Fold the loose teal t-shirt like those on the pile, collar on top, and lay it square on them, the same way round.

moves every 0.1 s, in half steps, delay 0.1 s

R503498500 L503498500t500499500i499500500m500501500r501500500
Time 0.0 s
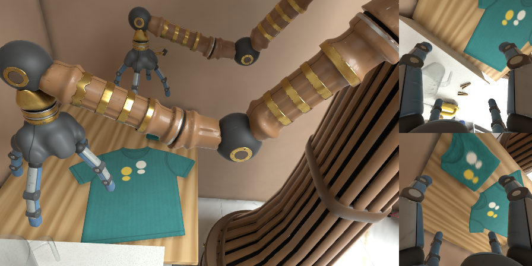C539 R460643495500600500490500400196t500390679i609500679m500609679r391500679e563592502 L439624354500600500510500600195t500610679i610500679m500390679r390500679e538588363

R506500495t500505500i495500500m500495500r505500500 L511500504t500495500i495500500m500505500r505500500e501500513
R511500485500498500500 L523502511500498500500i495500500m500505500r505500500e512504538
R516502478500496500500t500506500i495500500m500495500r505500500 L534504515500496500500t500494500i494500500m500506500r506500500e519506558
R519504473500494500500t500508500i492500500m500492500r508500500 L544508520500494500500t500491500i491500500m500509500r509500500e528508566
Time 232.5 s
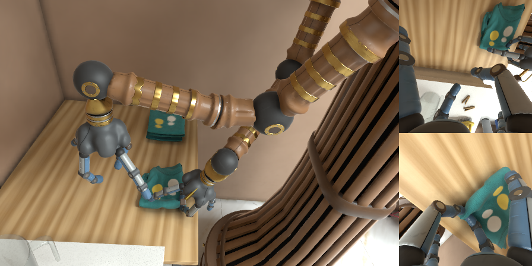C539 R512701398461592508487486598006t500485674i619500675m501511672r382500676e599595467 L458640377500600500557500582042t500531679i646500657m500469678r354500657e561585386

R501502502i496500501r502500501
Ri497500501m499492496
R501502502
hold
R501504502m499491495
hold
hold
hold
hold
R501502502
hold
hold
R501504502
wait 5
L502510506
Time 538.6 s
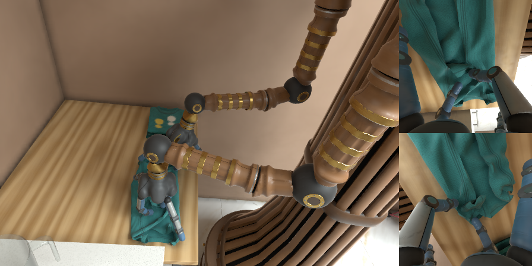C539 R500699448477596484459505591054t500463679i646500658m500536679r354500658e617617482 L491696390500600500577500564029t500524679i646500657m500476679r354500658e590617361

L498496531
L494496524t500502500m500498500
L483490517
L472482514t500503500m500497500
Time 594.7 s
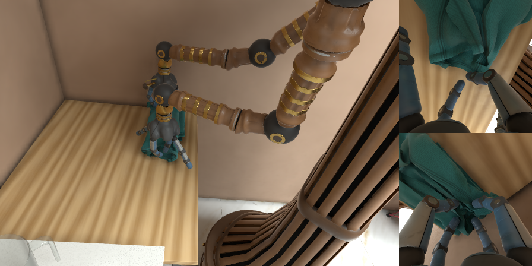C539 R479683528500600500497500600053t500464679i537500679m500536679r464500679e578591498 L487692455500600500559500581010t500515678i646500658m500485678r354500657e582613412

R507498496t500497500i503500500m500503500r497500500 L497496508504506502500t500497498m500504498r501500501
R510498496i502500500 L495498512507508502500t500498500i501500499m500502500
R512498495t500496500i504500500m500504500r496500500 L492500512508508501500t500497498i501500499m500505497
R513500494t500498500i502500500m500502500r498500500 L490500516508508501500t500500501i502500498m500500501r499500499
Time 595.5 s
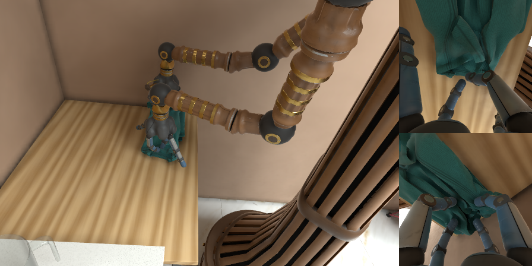C539 R483683526500600500497500600067t500457679i543500679m500543679r457500679e582594496 L484692461500600510567493574000t500511677i643500660m500491676r360500663e578614410

R510498496t500495500i505500500m500505500r495500500 L501504502504504502500t500494497i498500502m500509495r499500499
Rt500498500i502500500m500502500r497500500 L503508503t500489494i493500505m500515491r505500504
R504498499t500496500i504500500m500504500r495500500 L503510500i491500507r508500506
Rr497500500 L503512500t500504502i506500495m500495503r495500495
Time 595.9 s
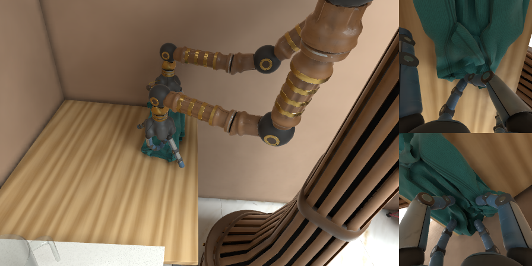C539 R484683525500600500497500600075t500452679i547500679m500547679r453500679e583595495 L483694462499599512569491572000t500509676i638500664m500494675r361500663e578614409

R503496500 L503514500t500499500i506500495m500502500r496500496
R503492500 L503514500t500494497i500500499m500509495r502500501
R504492499 L503514500t500490494i493500506m500514491r508500506
R504492499 L503512500t500502501i505500496m500497502r495500496
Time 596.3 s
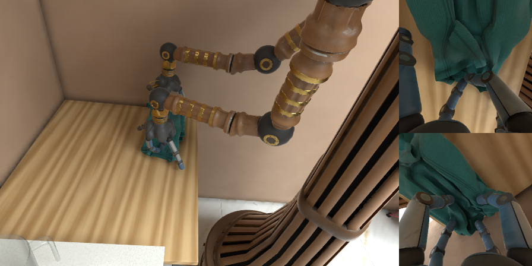C539 R484682525500600500497500600080t500450679i550500679m500549679r451500679e584596495 L483697463499599512568491572000t500509676i639500663m500494675r361500663e577614410

R502492499 L504512499t500498499i503500498m500503498r496500497
R502494499 L504510499t500494497i500500499m500509495r503500503
L502506499t500502502i504500496m500495503r496500496
Lt500501500i504500497m499500500r496500497
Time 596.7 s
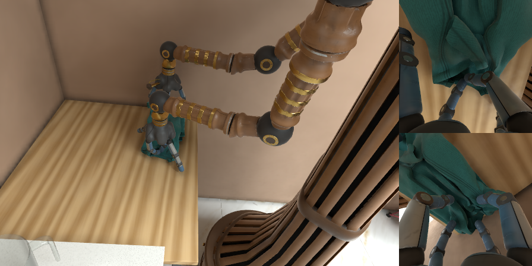C539 R484681525500600500497500600080t500450679i550500679m500549679r450500679e584596495 L483700463499599512568491572000t500509677i640500663m500494676r361500663e577614410

R503496500 L504498499t500502502i505500495m500495503r493500494
Lt500501501i502500498
R503498500
Lr498500498
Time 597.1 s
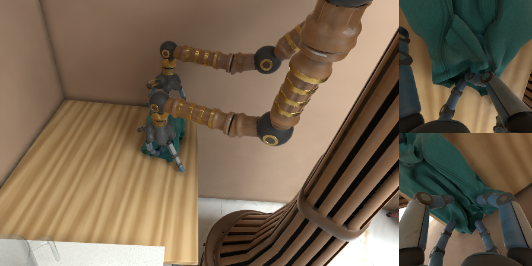C539 R484681525500600500497500600080t500450679i550500679m500549679r450500679e584596495 L483700463499599512568492572003t500512679i646500658m500489679r356500660e577614409

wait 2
L502500499
hold
L504500499
L504502499
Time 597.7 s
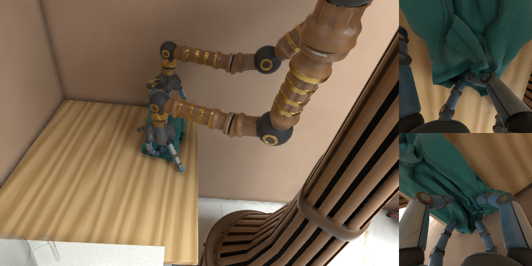C539 R484681525500600500497500600080t500450679i550500679m500549679r450500679e584596495 L483700463499599512568491572003t500512679i646500657m500489679r356500660e577614410

hold
Lm499498500
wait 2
Lm499498501
hold
Lm499498502
hold
Lt500501501
hold
L503500497
L505502493
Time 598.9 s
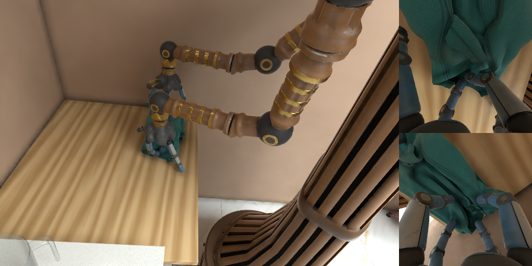C539 R484681525500600500497500600080t500450679i550500679m500549679r450500679e584596495 L483700463499599512568492572003t500511679i646500657m500489679r356500660e577614409

L505502490t500501500
L506500489m499496502
L505502488
L507502486
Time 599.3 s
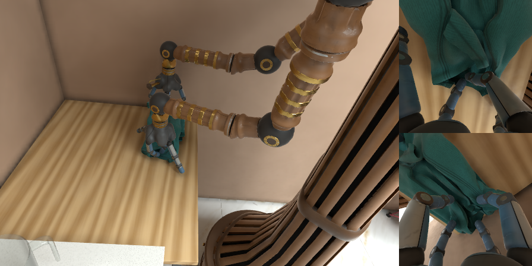C539 R484681525500600500497500600080t500450679i550500679m500549679r450500679e584596495 L484701461499599512569492572003t500512679i646500657m500490678r356500660e578614408

L507502486
L507502486m499495502
L508504485
L508504482
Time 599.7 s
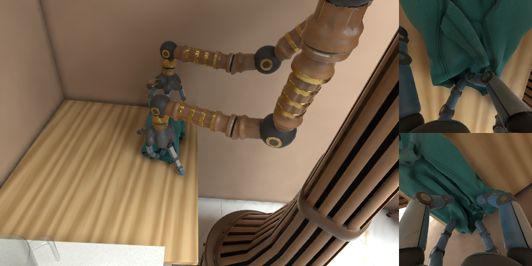C539 R484681525500600500497500600080t500450679i550500679m500549679r450500679e584596495 L484701458499599513568491572002t500512679i646500657m501490678r356500660e580614408

L508504482m498494503
L507504483
L507504483
L505504482m498494504
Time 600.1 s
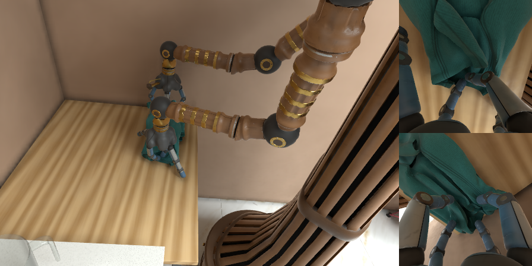C539 R484681525500600500497500600080t500450679i550500679m500549679r450500679e583596495 L485701455499599513569491572002t500512679i646500657m500490678r356500660e582614408

L507504483m498493504
L507504483
L505504485
L505504485m497492504
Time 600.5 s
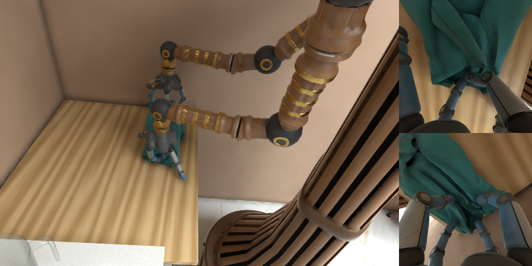C539 R484681525500600500497500600080t500450679i550500679m500549679r450500679e583596495 L486701452499599513568491572002t500512679i646500657m501490678r356500660e584613409

L505504488
L504504489m497491505
L505504490
hold
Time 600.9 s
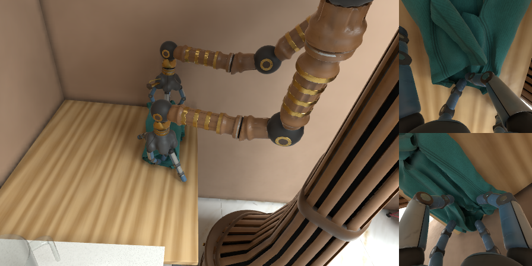C539 R484681525500600500497500600080t500450679i550500679m500549679r450500679e583596495 L486701450499599513569491572002t500512679i646500657m500490678r356500660e585613410

Lm497490505
Lm497490504
hold
Lm497489505
Lm497489505
Lt500500501
R504498499 L503504495e495500504
L503504492e498498513
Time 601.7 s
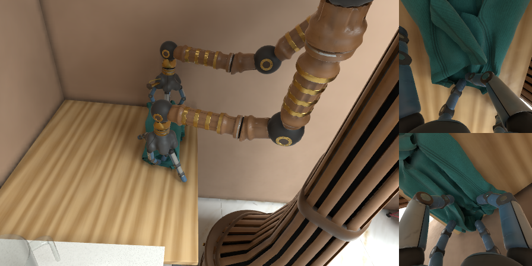C539 R484681525500600500497500600080t500450679i550500679m500549679r450500679e584596495 L486701450499599512569492572003t500512679i646500657m500489678r356500660e585613410

R504500499 L504506489m497489505e502496517
R506500500i501500500m500501500r499500500 L505506488t500501500e502494517
R507498499 L507506486e502494517
R507498499 L507506486e503494519
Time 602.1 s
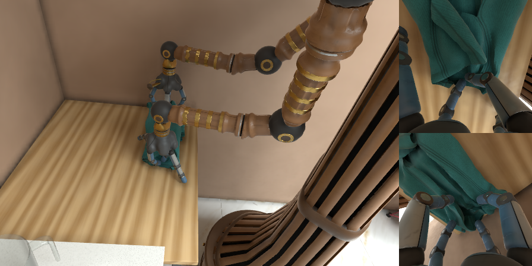C539 R485681525500600500497500600080t500450679i550500679m500550679r450500679e584596495 L487701449499599513569491572003t500511679i646500657m500489678r356500660e587612414

L505504485e500494518
R504498499t500499500m500501500 L505504485e499496517
R504498499 L505506485m496489505e499498508
R507500499 L505506485t500501500
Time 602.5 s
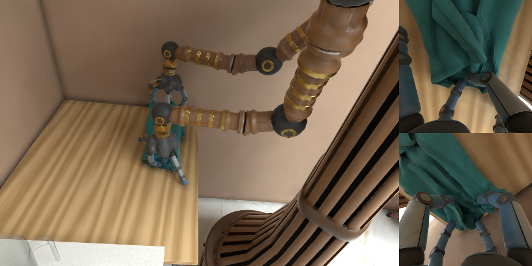C539 R486681525500600500497500600081t500450679i551500679m500551679r450500679e585597495 L488701446499599513568491572003t500512679i646500657m500489678r356500660e589610418

L507504483
R504500499t500499500i501500500r499500500 L507504483
R504498499 L505506485
L505506482
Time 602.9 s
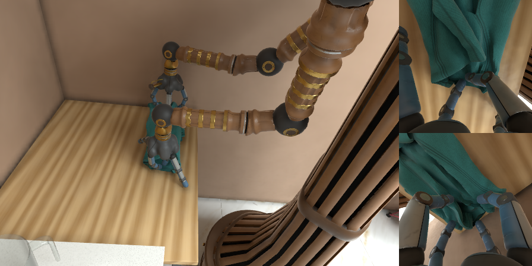C539 R487681525500600500497500600083t500449679i551499679m500551679r449500679e586598495 L488700443499599513569492572004t500512679i646500657m500488678r356500660e590610418

R504500499 L505504482m496488506e497498505
R504500499i501501500m500501500r499500500 L507504483e498496513
Ri501502499 L507506483
Ri501502499 L507506483
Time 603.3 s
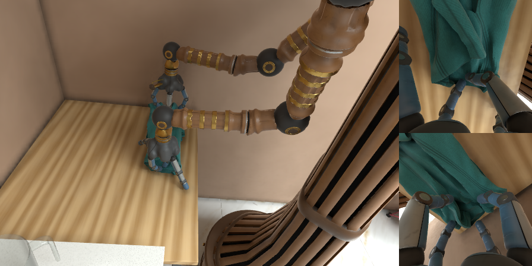C539 R487681525500600500497500600084t500448679i552499679m500551679r448500679e587598495 L489700440499599513569491572004t500512679i646500657m500489679r356500660e592609420

R504500499 L505506485
L505506485
L505506485e495498507
Rt500499500m500501500r499500500 L505506485t500500501m495487506e495496512
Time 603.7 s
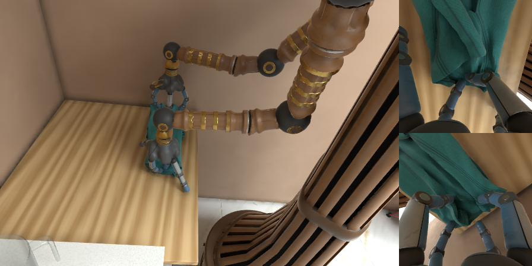C539 R488681525500600500497500600084t500448679i553500678m500552679r448500679e587598495 L490701438499599513569492572003t500512679i646500657m501489679r356500660e593608421

R502500499 L505504485
Ri500500501 L505504488
L505506490m495487506
Ri500499501 L505506490t500501500
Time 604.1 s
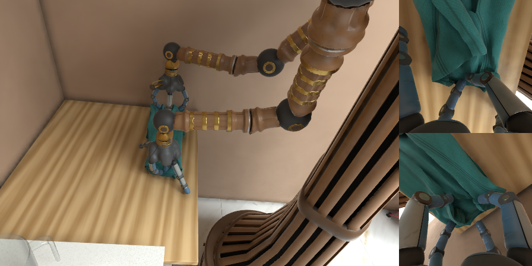C539 R488682525500600500497500600086t500448679i553500679m500553679r447500679e587598495 L490700436499599513569492572003t500511679i646500657m501489679r356500660e593608422

R503500497 L503506492
hold
hold
Lm494487506
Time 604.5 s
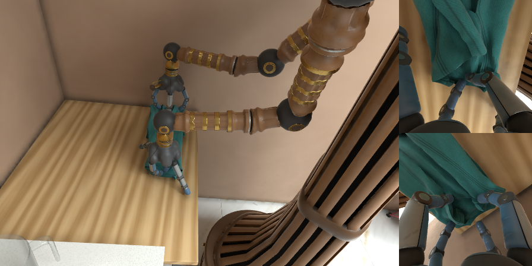C539 R488682525500600500497500600086t500447679i553499679m500553679r447500679e587598495 L490700435499599513569492572003t500512679i646500657m500489679r356500659e593608422

Ri500501500
Ri500501499
R502498499501500502500i500502499
R502494499501500504500 L503506497
R504492499500500506500 Lm494486506
R504492499499500508500i500500501 L504506499
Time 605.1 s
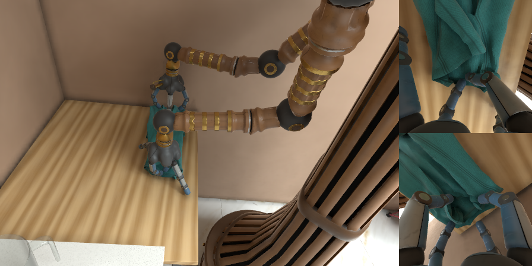C539 R488681525497600500497500600086t500447679i553501678m500553679r447500679e589600494 L490700435499599512569492572003t500512679i646500657m500489679r356500659e593608422

R503492500499500508500 L503506500
R503492500499500508500i500499500 L504506502m494486505
R503490500499500511500 L504506502
R504492499499500511500
